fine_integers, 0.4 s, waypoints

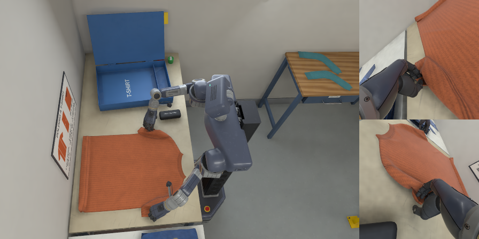R 338 -261 815, 0 1 -100, 33 94 1, 27, tips 15 28 123, 21 69 125, 4 71 125, -13 67 122, -28 70 109. L 343 312 815, 0 1 -100, -98 -21 0, 2, tips 17 -46 118, 21 -61 123, 4 -64 123, -13 -66 122, -28 -68 109. Base. Camera 416 716 2462, -14 -52 -84, -99 10 10
33837,-26069,81520,-5330,-30957,-105,2661,1538,2809,12331,2089,6872,12473,399,7067,12469,-1273,6747,12166,-2794,6970,10936,34340,31207,81461,-24437,19663,48,170,1669,-4618,11756,2094,-6142,12348,402,-6433,12348,-1275,-6590,12158,-2790,-6842,10880,0,0,0

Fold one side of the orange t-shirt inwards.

33913,-25935,81359,-5335,-30946,-28,1810,1498,3132,12431,2081,6238,12529,400,6321,12517,-1271,6273,12164,-2797,6507,10937,34351,31193,81459,-24439,19668,51,0,1671,-4515,12002,2088,-5692,12277,402,-6092,12336,-1275,-5975,12161,-2795,-6235,10882,-18,-7,0
